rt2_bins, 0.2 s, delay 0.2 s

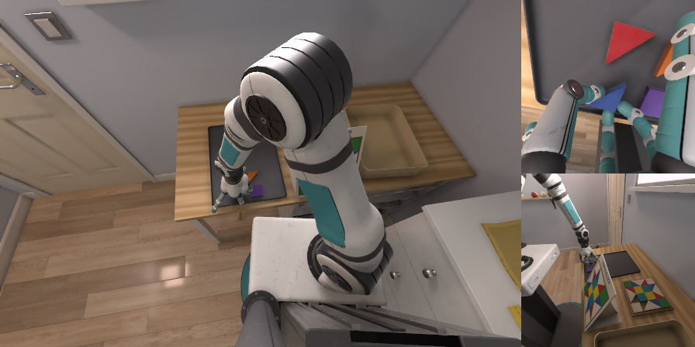R 315 295 30, 0 0 -100, -48 -87 0, 27, tips 0 -21 146, 109 -35 133, 13 18 146, -12 17 147, -109 -35 133. Base. Camera 5 191 818, 46 2 -89, 4 -100 0

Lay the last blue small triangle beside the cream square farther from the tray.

0 146 116 132 128 128 128 217 128 128 128 128 128 128 128 128 128 128 128 128 128 128 128 128 128 128
